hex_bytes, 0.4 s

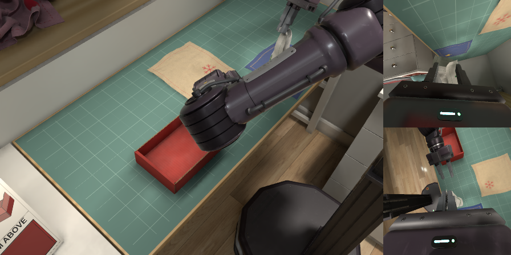R 280 654 873, -33 86 -37, -58 13 81, 3. L 207 826 795, 54 58 61, -56 -29 77, 43. Base. Camera 979, 2 79 61, 100 -3 0

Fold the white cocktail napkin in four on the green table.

800800800800800800FFF8117F789E7A3716A81A36800800800
